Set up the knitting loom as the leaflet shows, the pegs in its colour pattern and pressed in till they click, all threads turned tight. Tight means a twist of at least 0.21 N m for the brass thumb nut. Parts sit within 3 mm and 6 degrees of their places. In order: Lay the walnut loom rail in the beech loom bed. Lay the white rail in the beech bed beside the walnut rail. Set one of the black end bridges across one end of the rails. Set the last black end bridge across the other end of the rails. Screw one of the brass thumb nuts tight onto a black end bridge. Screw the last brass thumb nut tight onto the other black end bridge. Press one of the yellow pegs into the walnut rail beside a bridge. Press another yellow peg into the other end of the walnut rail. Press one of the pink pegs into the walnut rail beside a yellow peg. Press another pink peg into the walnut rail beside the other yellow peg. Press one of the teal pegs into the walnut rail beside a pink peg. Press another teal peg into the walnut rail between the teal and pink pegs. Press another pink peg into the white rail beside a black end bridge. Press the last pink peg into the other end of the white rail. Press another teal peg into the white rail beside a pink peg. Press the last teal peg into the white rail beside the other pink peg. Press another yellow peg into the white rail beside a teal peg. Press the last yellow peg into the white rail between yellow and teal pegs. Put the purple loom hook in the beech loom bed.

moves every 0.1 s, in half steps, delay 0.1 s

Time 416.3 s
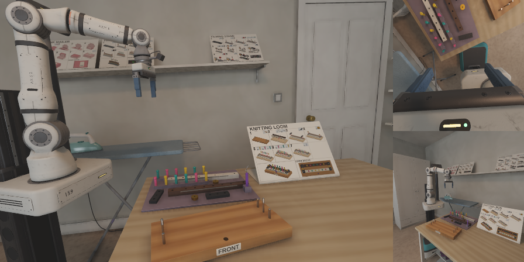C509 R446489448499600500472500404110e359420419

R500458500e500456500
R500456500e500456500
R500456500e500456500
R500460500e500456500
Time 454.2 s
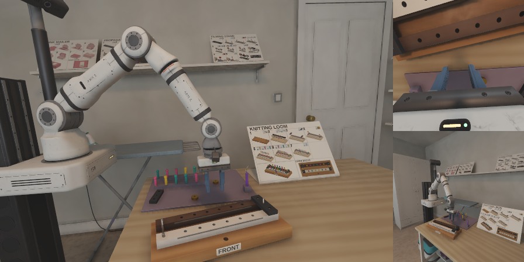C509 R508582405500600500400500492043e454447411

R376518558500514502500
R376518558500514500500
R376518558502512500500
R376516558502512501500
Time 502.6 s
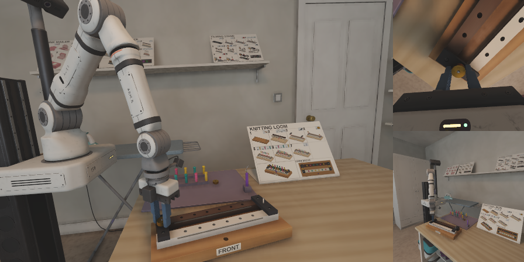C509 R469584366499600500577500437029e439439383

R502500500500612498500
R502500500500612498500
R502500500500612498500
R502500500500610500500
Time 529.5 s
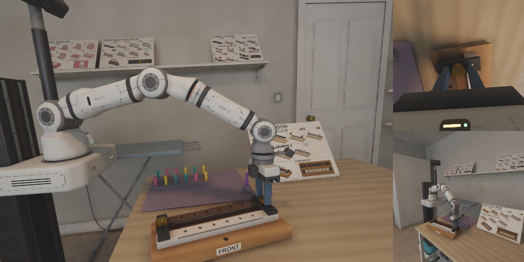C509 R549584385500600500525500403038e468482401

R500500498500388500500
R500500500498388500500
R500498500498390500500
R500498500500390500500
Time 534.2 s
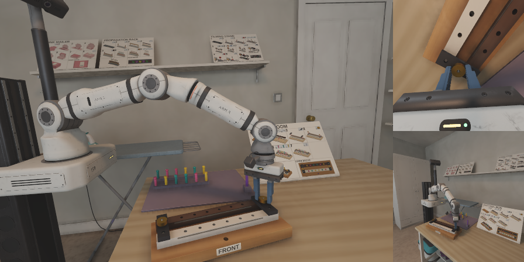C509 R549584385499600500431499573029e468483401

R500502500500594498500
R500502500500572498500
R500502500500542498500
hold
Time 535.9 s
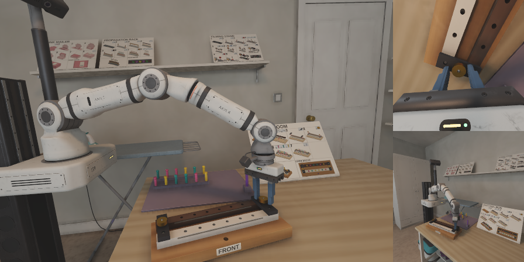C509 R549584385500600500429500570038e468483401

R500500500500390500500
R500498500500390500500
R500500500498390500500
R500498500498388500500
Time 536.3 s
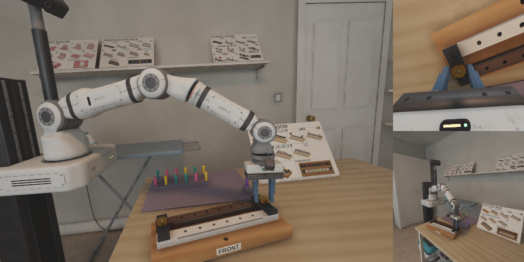C509 R549584385500600500400500498038e468482401

R500500500500388500500
R500500500500390502500
R498500500500390500500
R500498502498390500500
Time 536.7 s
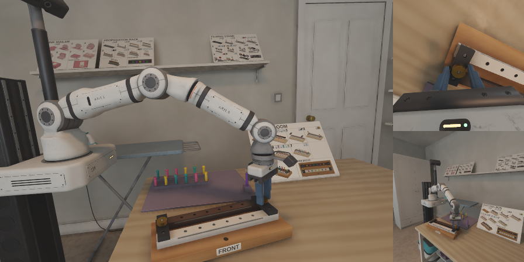C509 R549584385500600500432500427038e468482401

R500498500498390500500
R500500500500388500500
R498500499500388500500
R498498499498390500500
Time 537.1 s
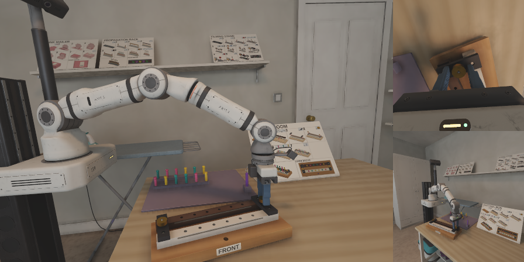C509 R549584385500600500506500400038e468482401

R500498500498390500500
R500500502500390502500
R500500500500390502500
R500500500500388500500
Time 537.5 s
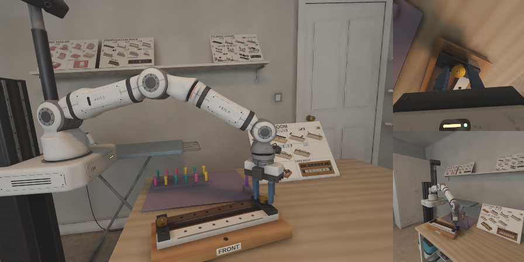C509 R549584385500600500576500434038e468483401

R500500500500388498500
R498500500500390500500
R498498500498392500500
R500500500498406500500
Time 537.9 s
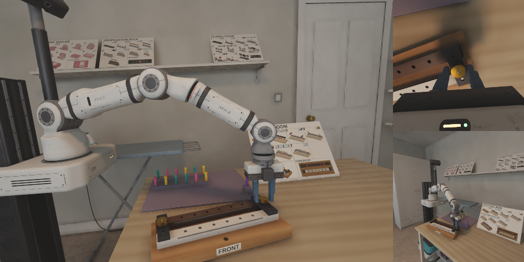C509 R549584385500600501600500509038e468483401

R500500500500428500500
R500500498500458500500
hold
hold
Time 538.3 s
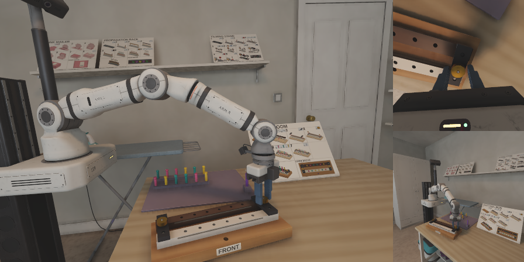C509 R549584385500600500581500558038e468483401

R500498500500500500462
hold
R500500500
hold
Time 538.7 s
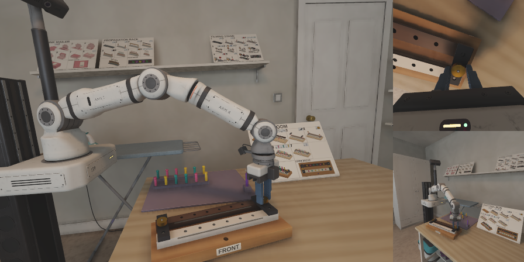C509 R549584385500600500580500559030e468483401

R500500502500502500500
R500500502500518500500
R500500502500542500500
R500500502500572500500
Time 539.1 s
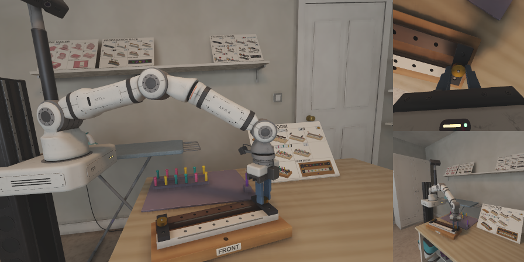C509 R549584385500600500583500556029e468483401

R500500502502596500500
R500500502501608498500
R500500502500612498500
R500500502500612498500
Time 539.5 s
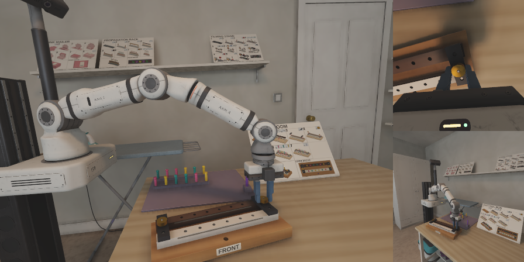C509 R549584385499600500600501497029e468483401

R500500502501612498500
R502500501501612498500
R502500501501612498500
R502500501500610498500
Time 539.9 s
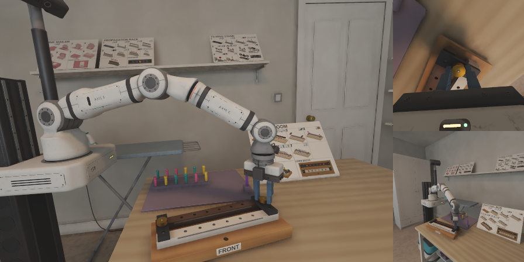C509 R549584385499600500567501425029e468483401

R502500501500610498500
R502500501500612498500
R502500500500612498500
R502500500500610498500
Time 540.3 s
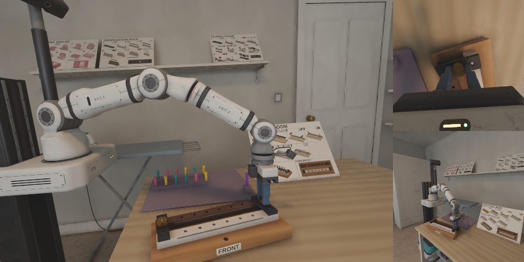C509 R549584385500600500493500400029e468482401

R502500500500610498500
R502500500500610498500
R502500500500612498500
R502500500500612498500
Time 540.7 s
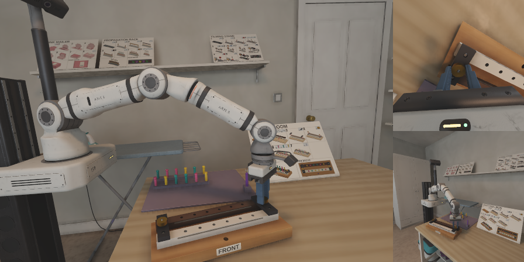C509 R549584385500600500423500436029e468482401

R501500498500610498500
R501500498501610498500
R501500498501612498500
R501502498500612498500
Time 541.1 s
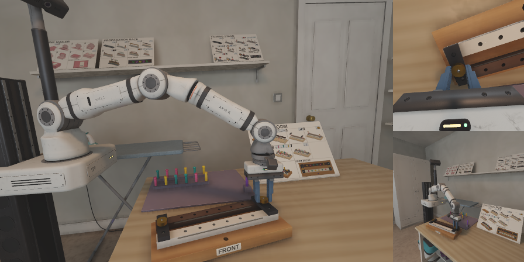C509 R549584386500600500401500510029e468483401

R500502498500610498500
R500502498500610498500
R500502498500610498500
R500502498500594498500
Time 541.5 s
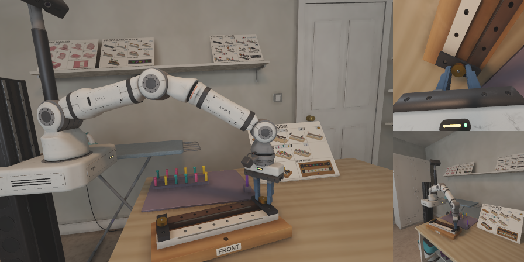C509 R549584385500600500438500579029e468483401

R500502498500572500500
R500500500500542500500
hold
R500500500500504500500
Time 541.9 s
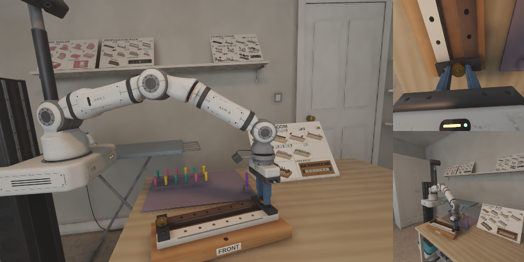C509 R549584385500600500487500599029e468483401

hold
hold
R500500500500498500510
R500500500500498500509
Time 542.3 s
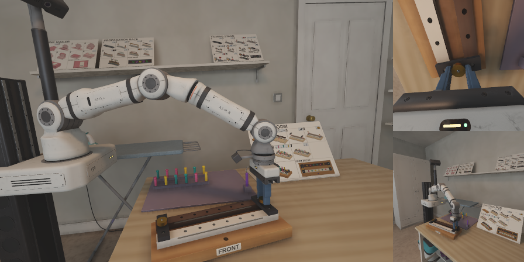C509 R549584385500600500489500599029e468483401

hold
hold
hold
R498500500498482500500
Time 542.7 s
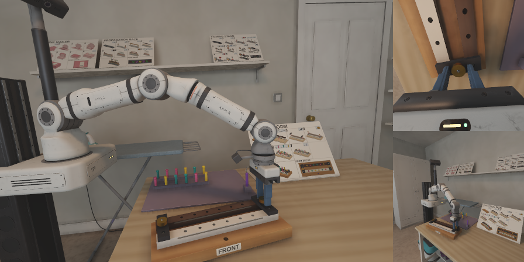C509 R549584385500600500488500599038e468483401

R498500500498458500500
R500500500500428500500
R500498498500404500500
R500500498500392500500
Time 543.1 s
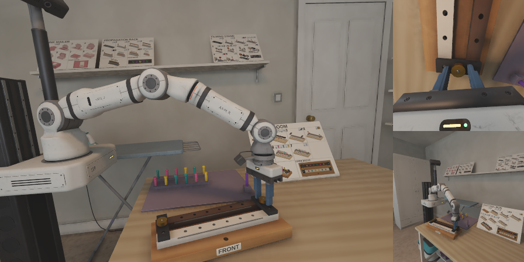C509 R549584385500600500452500588038e468483401

R500500500500390500500
R500500500500390500500
R500498500500390500500
R500498500500390500500
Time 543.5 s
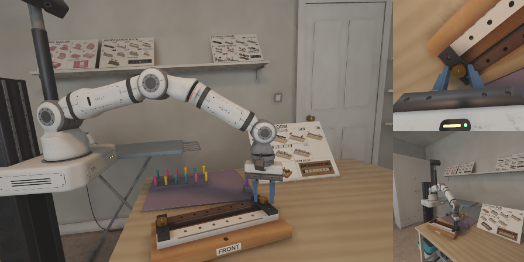C509 R549584385500600500404500527038e468483401

R500500500498390500500
R500500500498388500500
R498500500500388500500
R498498500500390502500
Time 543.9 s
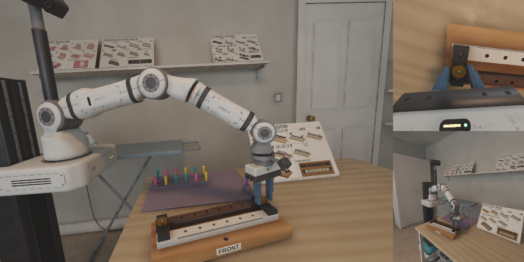C509 R549584385500600500414500449038e468482401

R500498500498390500500
R500500502498390500500
R500500500500390500500
R500500498500388502500
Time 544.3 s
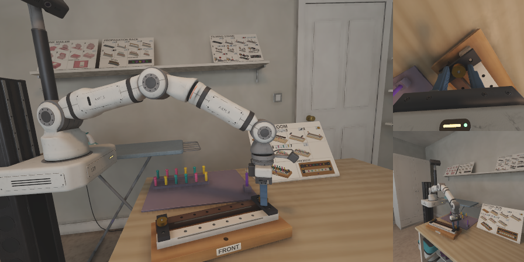C509 R549584385500600500476500403038e468482401

R500500498500388500500
R499500502498390500500
R498498500498390500500
R500498500500390500500
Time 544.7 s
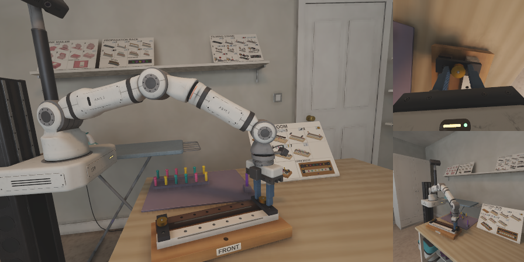C509 R549584385500600500553500415038e468483401

R500500500500390500500
R500500500500388500500
R500498500498388500500
R500498500498390500500
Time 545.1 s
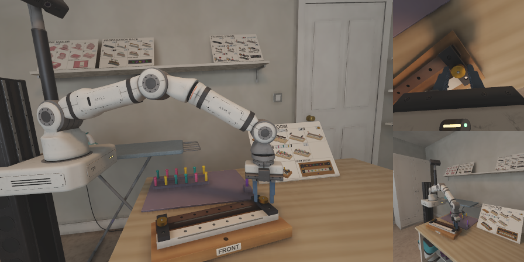C509 R549584385500600500598500480038e468483401

R498500500500392500500
R498500500500406500500
R500500498500428500500
R500498500500458500500
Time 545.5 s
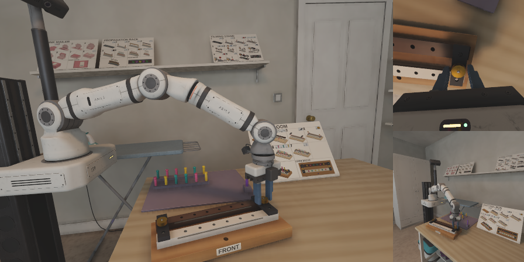C509 R549584385500600500587500549038e468483401

R500500500500484500500
hold
hold
R500498500500500500487
hold
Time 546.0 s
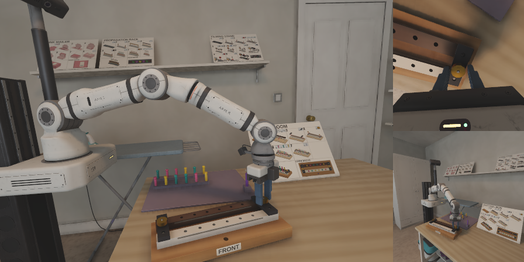C509 R549584385500600500580500560038e468483401

hold
hold
R500500500500502500500
R500500500500520500494
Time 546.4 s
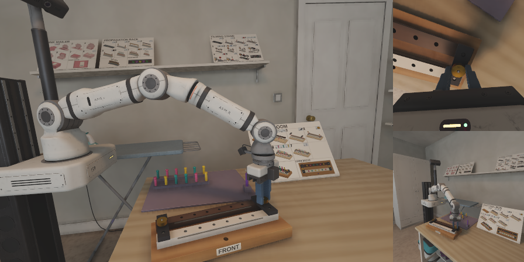C509 R549584385500600500580500560029e468483401

R500500500500542500500
R500500500500570500500
R500500502500594500500
R500500502500608500500
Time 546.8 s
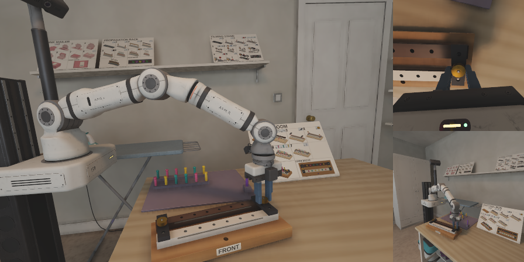C509 R549584385500600500597500526029e468483401

R500500502500612500500
R500500502500612498500
R500500502500610498500
R502500501501610498500
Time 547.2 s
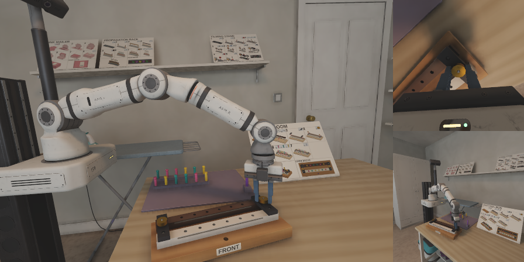C509 R549584385500600500586500448029e468483401

R502500501501610498500
R502500501501612498500
R502500501502612500500
R502500500502612500500
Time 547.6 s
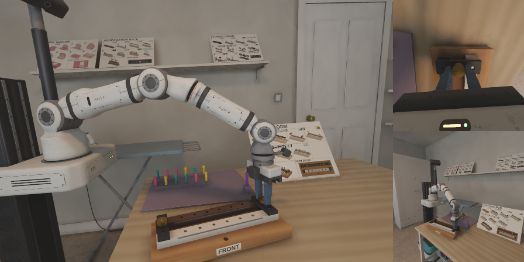C509 R549584385500600500522500403029e468483401

R502500500500610500500
R502500500500610498500
R502500500500610498500
R502500500500612498500
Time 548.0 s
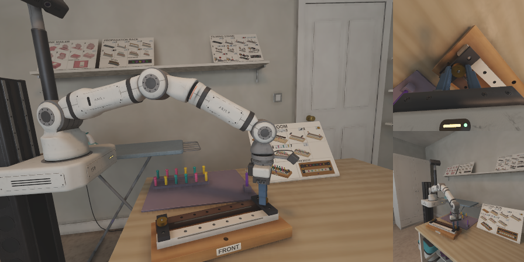C509 R549584385500600500446500416029e468483401

R502500500501612498500
R502500500501612498500
R502500500501610498500
R502500500500610498500
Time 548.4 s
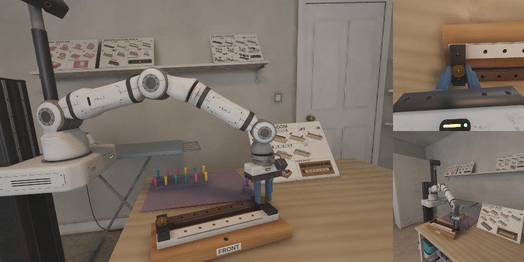C509 R549584385500600500402500481029e468483401

R502500500500612498500
R500502500501612498500
R502500500501610498500
R500500500502588500500
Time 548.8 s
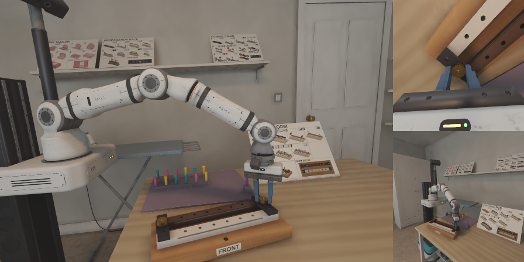C509 R549584385500600500418500557029e468483401

R500500500500486500500
hold
hold
R500500500500498500500
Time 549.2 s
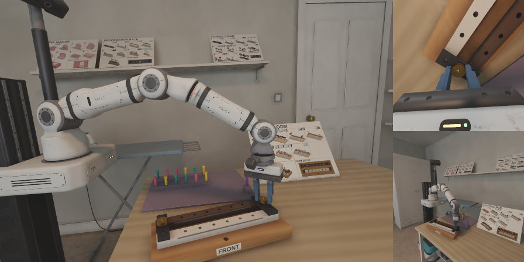C509 R549584385500600500420500560029e468483401

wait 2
R500500500500504500500
R500500500500508500500
R500500500500514500500
R500500500500514500500
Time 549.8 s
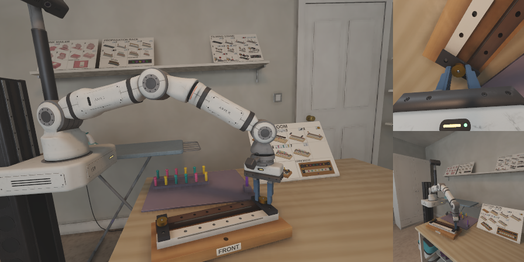C509 R549584385500600500422500563029e468483401

R500500500500510500500
hold
hold
R500500498500504500512
hold
